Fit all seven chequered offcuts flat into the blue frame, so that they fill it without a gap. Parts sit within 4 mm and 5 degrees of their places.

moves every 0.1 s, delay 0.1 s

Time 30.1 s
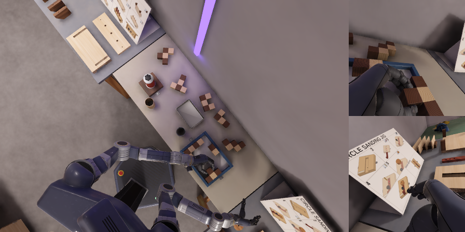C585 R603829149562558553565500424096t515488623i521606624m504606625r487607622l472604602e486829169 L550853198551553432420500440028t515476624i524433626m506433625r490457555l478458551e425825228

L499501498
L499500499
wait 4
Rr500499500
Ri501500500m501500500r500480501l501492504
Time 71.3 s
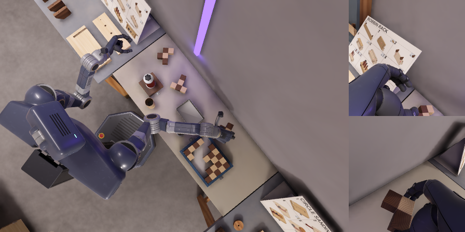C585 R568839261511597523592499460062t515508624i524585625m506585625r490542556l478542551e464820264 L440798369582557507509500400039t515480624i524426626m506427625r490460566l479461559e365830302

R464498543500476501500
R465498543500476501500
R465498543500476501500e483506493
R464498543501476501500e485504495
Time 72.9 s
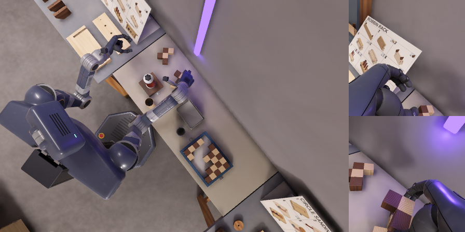C585 R507836335480597513556500583062t515508624i524585625m506585625r490542556l478542551e449822264 L440798369582557507509500400039t515480624i524426626m506427625r490460566l479461559e365830302

R476498528501484500500
R482498521501488500500
R489498513500493500500t502520498i500491500m499490499r500501499
R495499505
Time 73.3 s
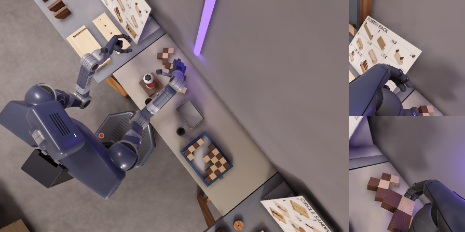C585 R496836348477597508531500595062t515508624i524585625m506585625r490542556l478542551e451818270 L440798369582557507509500400039t515480624i524426626m506427625r490460566l479461559e365830302

R499499500
hold
hold
hold
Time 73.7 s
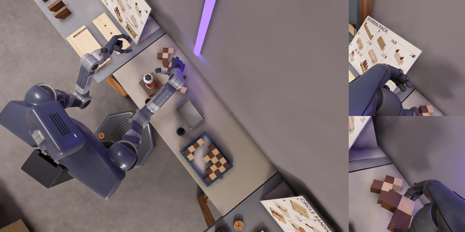C585 R495836349477597507531500595062t515509625i524586626m506586625r490543556l478542551e451818271 L440798369582557507509500400039t515480624i524426626m506427625r490460566l479461559e365830302

hold
B499497493
B496492481
B494487467
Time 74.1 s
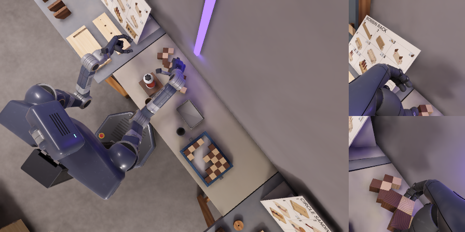C585 R498836346478597508533500594062t515509625i524586626m506586625r490543556l478542551e452818268 L443799367582557505506499400039t515480624i524426626m506427625r490460566l479461559e367830301

B491482455
B489478444
B487474436
B486472430
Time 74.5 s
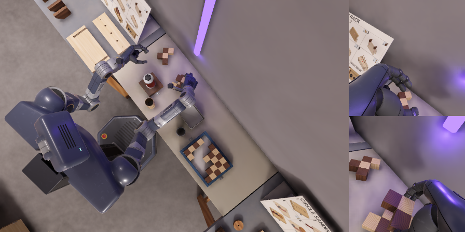C585 R519836317479597511548500588062t515509625i524586626m506586625r490543556l478542551e460818248 L468798347582557492490499400039t515480624i524426626m506427625r490460566l479461559e382830295

B485471426
B485472425
B485472427
B486473432
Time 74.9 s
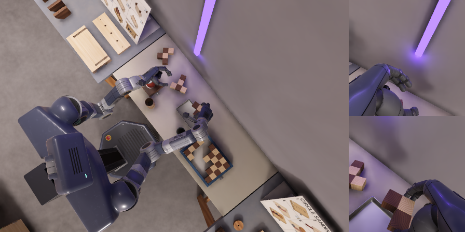C585 R538836274482597516566500575062t515509625i524586626m506586625r490543556l478542551e466818220 L496798314578557474468500405039t515480624i524426626m506427625r490460566l479461559e400830283

Rt500519498 B488476439
B490480448
B492484459
B495489472
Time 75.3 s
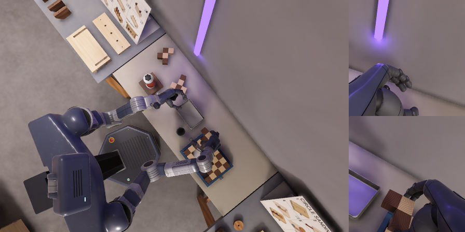C585 R546836240485597519578500563062t515509624i524586626m506586625r490543556l478542551e466818199 L511798286572557462454500411039t515480624i524426626m506427625r490460566l479461559e411830272

B497494486
hold
hold
hold
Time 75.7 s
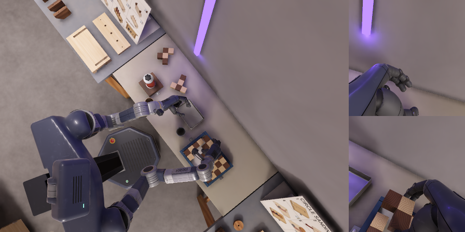C585 R547836235485597519579500561062t515509624i524586626m506586625r490543556l478542551e466818195 L512798283571557460451500413039t515480624i524426626m506427625r490460566l479461559e413830270

hold
hold
R499507498
R499514498501500500500
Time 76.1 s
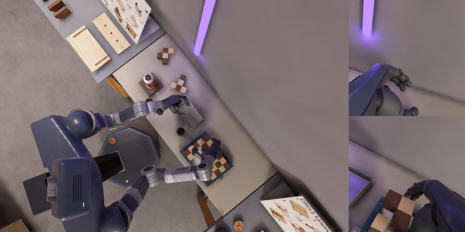C585 R547837235485597519579500561062t515509624i524586626m506586625r490543556l478542551e466818195 L512798283571557460451500413039t515480624i524426626m506427625r490460566l479461559e413830270

R499516498
R499513498
R499507499
hold
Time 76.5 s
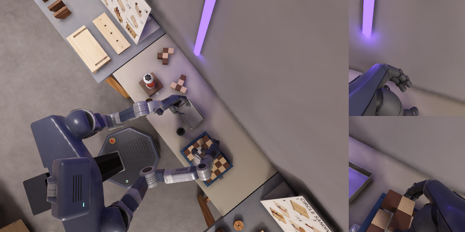C585 R547843235485597520579500561062t515509624i524586626m506586625r490543556l478542551e464819194 L512798283571557460451499413039t515480624i524426626m506427625r490460566l479461559e413830270

hold
hold
R499501501499501500500
R499503501498501499500
R499503501
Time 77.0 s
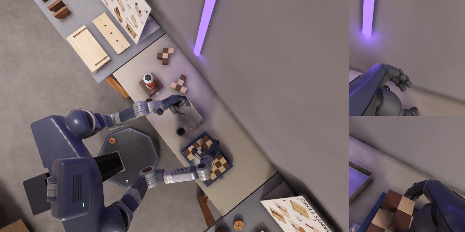C585 R547843235485597519580500561062t515509624i524586626m506586625r490543556l478542551e464820193 L512798283571557460451500413039t515480624i524426626m506427625r490460566l479461559e413830270

R499503500
R499504500
R499505499
R499505499
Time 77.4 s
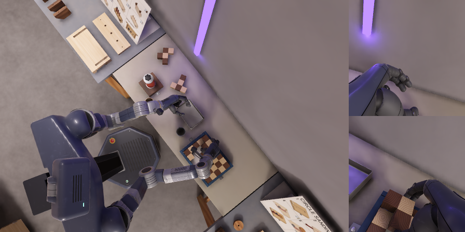C585 R547845235486597518580500560062t515509624i524586626m506586625r490543556l478542551e463820193 L512798283571557460451499413039t515480624i524426626m506427625r490460566l479461559e413830270

R499506498
R499508498
R499509499
R499508500
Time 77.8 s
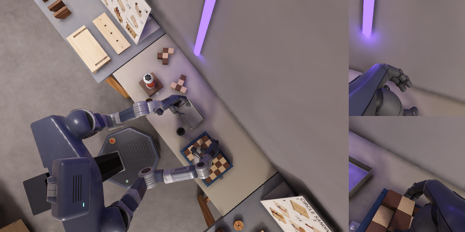C585 R547849235486597518580500561062t515509624i524586626m506586625r490543556l478542551e462821192 L512798283571557460451500413039t515480624i524426626m506427625r490460566l479461559e413830270

R499506500
R500504500
R500502500
hold
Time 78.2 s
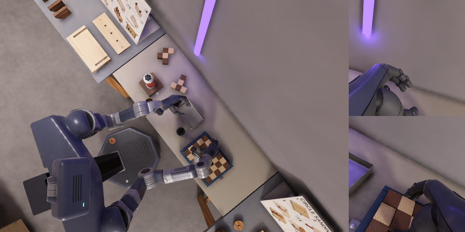C585 R547852235486597518580500561062t515509624i524586626m506586625r490543556l478542551e462821191 L512798283571557460451500413039t515480624i524426626m506427625r490460566l479461559e413830270

hold
R499500499t501515499i499493500m500492499 Lt500503500i500497500m500496500
Rt500505500i500498500m500497500
Rt500499500i500501500m500501500 Lt500503500
Rt500498500i500502500m500502500
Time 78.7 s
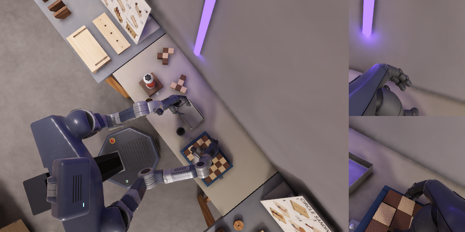C585 R547852235486597518580500560063t515507624i524586626m506586625r490543556l478542551e462821191 L512798283572557460451500413045t515483624i524423626m506423625r490460566l479461559e413830270

Rt500498500i500504500m500504500
Rt500497500i500504500m500504500
Ri500502500m500504500
Rm500503500
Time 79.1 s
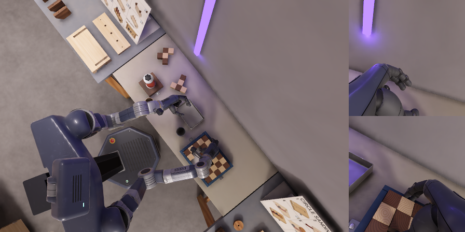C585 R547852235486597518580500560069t515505624i524590626m506589625r490543556l478542551e462821191 L512798283571557460451500413046t515484624i524423626m506423625r490460566l479461559e413830270

R499497500m500503500 L499500501
R499487500 L497504506502500503500
R499476498500501501500t500499500m499500500r500499502l500499502 L495510512504499507500
R498467489502505502500m500499500r500499504l501498503 L493516518506499510500
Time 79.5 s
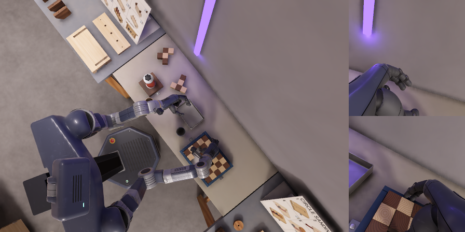C585 R547850235486597518580500560073t515503624i524590626m506592625r490543556l478542551e462821192 L512799284570559461451500413046t515484624i524423626m506423625r490460566l479461559e413830270

R495464477504511502500r500497505l501498506 L492520523507499513500
R492472462507519503500r500499506l500499503 L491522525508498514500
R490483452509524505500e483510490 L491523526509498515500
R489491447510527505500r500501503l500500502e479512487 L491524526508498516500
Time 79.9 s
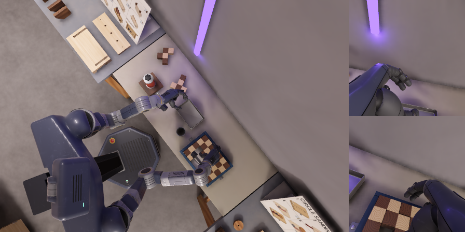C585 R545836223487595529591499542073t515502624i524590626m506591625r490540562l478540556e459823190 L508810295557576470454500411046t515484624i524423626m506423625r490460566l479461559e415829273

R489495446511527503500r500500502e476513482 L492524527508499516500
R488497446511527502500i500501500r500500502 L492524528509499516500
R488497447511527501500l501500502 L492525527509498515500
R488497447511527500500 L491525527508498515500
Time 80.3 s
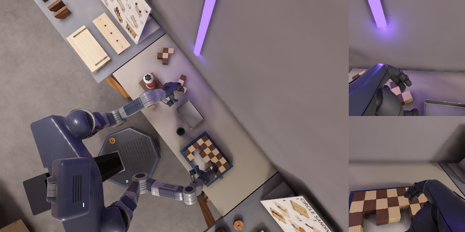C585 R541833201499588547600500502074t515502624i524591626m506591625r490541565l478540558e447829180 L504821308537591481455500411046t515484624i524423626m506423625r490460566l479461559e418828276

R487497447511527499500 L491525527508498516500
R487497447511527497500 L492525526508498515500
R487496447510528496500 L493525525508498515500
R487496448510528495500 L493526523507499513500
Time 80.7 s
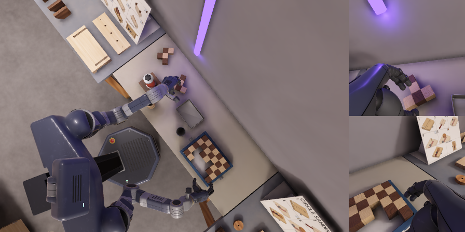C585 R537832178524579556592500461074t514502624i524591626m506591625r490541566l479540559e430831160 L500833320515599493458500409046t515484624i524423626m506423625r490460566l479461559e419827278

R487496450510527494500 L494525519505499511500
R486497451509527493500 L496522513503499507500
R487497453508526492500 L498517508503499504500
R488497458506523492500 L498510503
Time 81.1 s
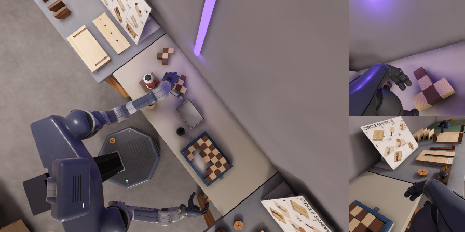C585 R532830156553568551569500428074t515502624i524591626m506591625r490541566l479540559e412825146 L497843328501600499459500409046t515484624i524423626m506423625r490460566l479461559e419827279

R490497464505520493500
R492498473504516495500
R495499480502512496500
R497499489
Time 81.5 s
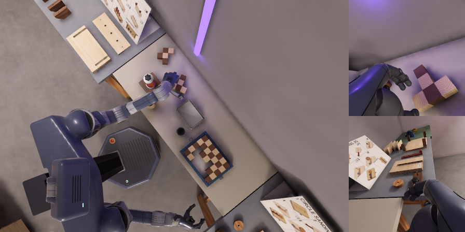C585 R530828141571559538547500412074t515502624i524591626m506591625r490541566l479540559e405823149 L497845328500600501460501409046t515484624i524423626m506423625r490460566l479461559e419827279

R498500496501502499500
hold
hold
L499500500
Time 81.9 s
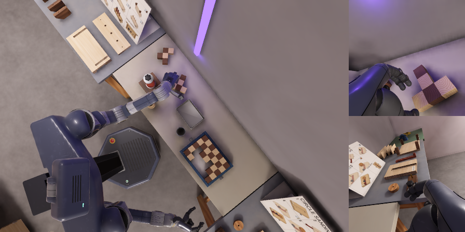C585 R529828139574557536544500410074t515502624i524591626m506591625r490541566l479540559e404823149 L497845328500600501459501409046t515484624i524423626m506423625r490460566l479461559e419827279

hold
L499503500
L499508499499500500500
L499514499
L499520499
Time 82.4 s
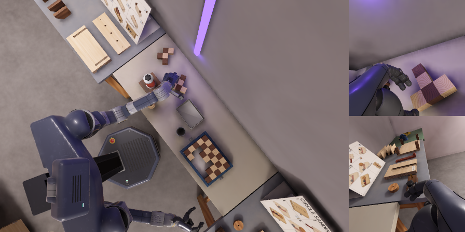C585 R529828139574557536544500410074t515502624i524591626m506591625r490541566l479540559e404823149 L497849328500600500459500409046t515484624i524423626m506423625r490460566l479461559e418827278

L499520500
L499515500
L499508500
hold
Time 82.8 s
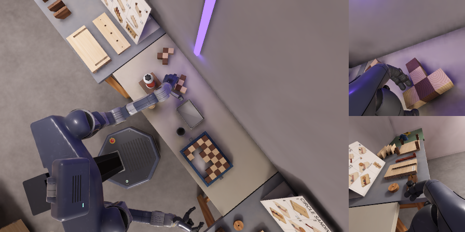C585 R529828140574557536544500410074t515502624i524591626m506591625r490541566l479540559e404823149 L497856328500600499459499409046t515484624i524423626m506423625r490460566l479461559e416828276

hold
Lt500495500i500506500m500504500
Lt500494500m500505500
Li500507500m500505500
Lt500495500i500507500m500505500
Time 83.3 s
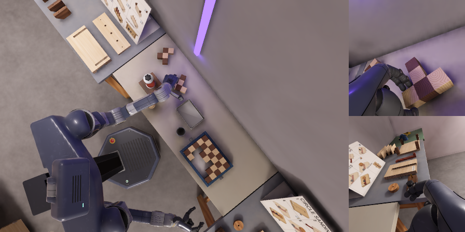C585 R529828139574557536544500410074t515502624i524591626m506591625r490541566l479540559e404823149 L497856328500600500459500409036t515479624i524428626m506427625r490460566l479461559e416828276

Lt500496500i500507500m500505500
Lt500499500i500501499m500505500
Lt500501500m500505500
Lt500494499i499507499m500502499
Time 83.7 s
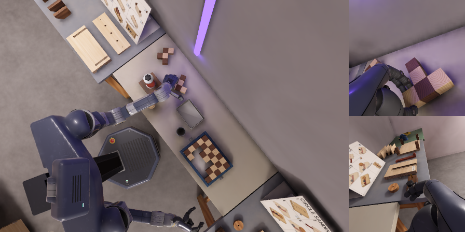C585 R529828140574557536544500410074t515502624i524591626m506591625r490541566l479540559e404823149 L497856328500600500460500409031t515478625i524432626m506432626r490460566l479461559e416828276

Lt501481496i498512498m500506498r500500498l500500498
Lt502470491i498516496m500511495r500500497
Lt503468489i498517495m500513495r500500497l501500497
L499496500t503468489i498518494r500500497
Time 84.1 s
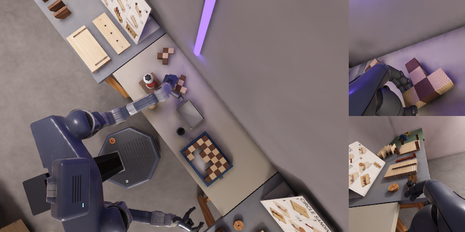C585 R529828139574557536544500410074t515502624i524591626m506591625r490541566l479540559e404823149 L497856328500600500460500409028t515476625i524434626m506433625r490460563l479461557e416828276

L499491499m499513495r500500497l501499498
L500485500r500500497l500500498
L500481500t504469489r500500497l500500498
L499481500
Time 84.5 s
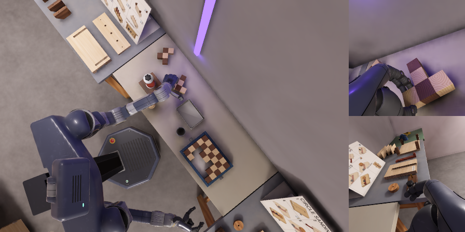C585 R529828140574557536544500410074t515502624i524591626m506591625r490541566l479540559e404823149 L497851328500600500460500409027t514476625i525434626m506433625r490460560l479460555e418828277

L499484499t505469489r500499498l500499498
L499491499
hold
Li496519494r499499499l500499499
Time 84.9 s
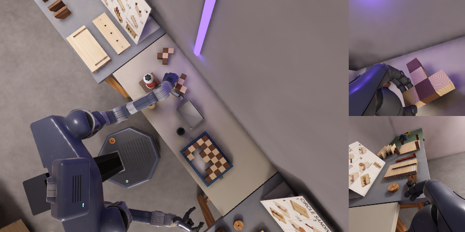C585 R529828140574557536544500410074t515502624i524591626m506591625r490541566l479540559e404823149 L497846328500600500460500409027t515476625i525434626m506433625r491459558l479459552e419827278

L499499500
L500497499
L504489495500501500500r500499499l500500499
L510482488500502499500
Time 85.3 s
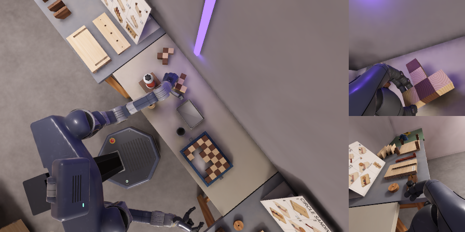C585 R529828140574557536544500410074t515502624i524591626m506591625r490541566l479540559e404823149 L497846328500600500460500409027t515475624i524433626m506433625r490458557l478458552e419827278

L520483477500503499500
L529488466500505500500e518492505
L534493459500506500500e521491504
L535496457500506499500
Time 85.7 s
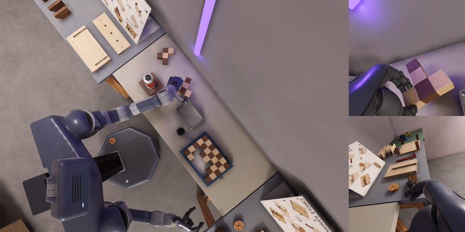C585 R529828140574557536544500410074t515502624i524591626m506591625r490541566l479540559e404823149 L506840319500600500455500411027t515475624i524433626m506433625r490458556l478459551e425824280

L534497455499506499500
R499499500 L532496454499506499500
L529496453500506499500
L526497451500506498500
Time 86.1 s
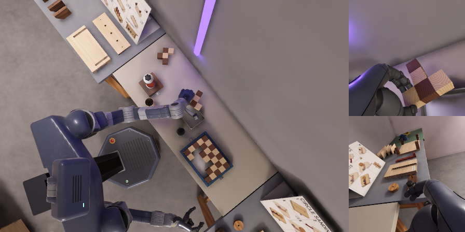C585 R529828140574557536544500410074t515502624i524591626m506591625r490541566l479540559e404823149 L523838297501600499446500416027t515475624i524433626m506433625r490458556l478459551e437819278

L523497449499506498500
L520497448499506499500
L516496447499506499500
L512497446499506499500
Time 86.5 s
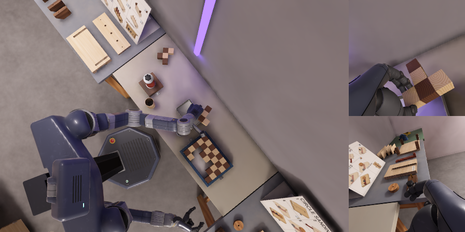C585 R529828139574557536544500410074t515502624i524591626m506591625r490541566l479540559e404823149 L532838277502600499440500420027t515475624i524433626m506433625r490458556l478459551e444816273

L508497445499506499500
L504496444500506499500
L501496444500506499500e511492482
L499497445499506499500e510492482
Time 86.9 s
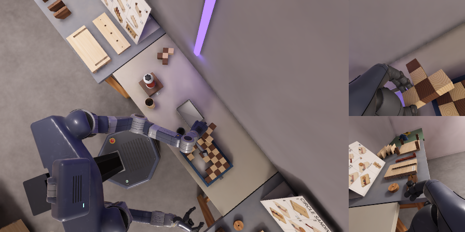C585 R529828139574557536544500410074t515502624i524591626m506591625r490541566l479540559e404823149 L537837250502600498432500427027t515475624i524433626m506433625r490458556l478459551e451812262

L496497445499506499500e507492479
L493497445499506499500e506492477
L492498445499505499500
L491499447499505499500
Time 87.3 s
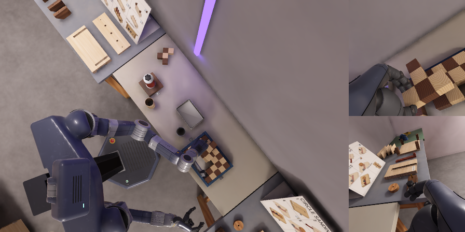C585 R529828139574557536544500410074t515502624i524591626m506591625r490541566l479540559e404823149 L536836228503600497427500432027t515475624i524433626m506433625r490458556l478459551e453809255

L491503453499505500500
L493509462499504500500
L495515478
L497516491499501499500
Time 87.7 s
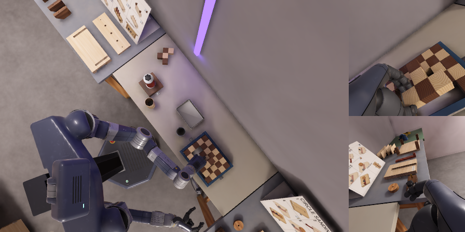C585 R529828139574557536544500410074t515502624i524591626m506591625r490541566l479540559e404823149 L532839206503600496422500438027t515475624i524433626m506433625r490458556l478459551e454806244

L498510498
L499502500
hold
hold
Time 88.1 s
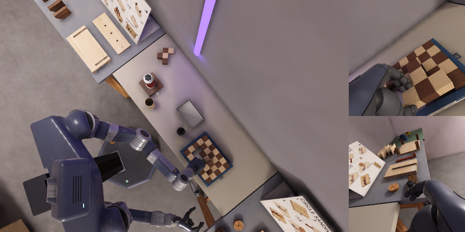C585 R529828139574557536544500410074t515502624i524591626m506591625r490541566l479540559e404823149 L532843205504600496422500438027t515475624i524433626m506433625r490458556l478459551e453807244

hold
hold
L498499501
hold
hold
L499499501
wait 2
L499500501500501499500
L500502501499502498500
L500503501
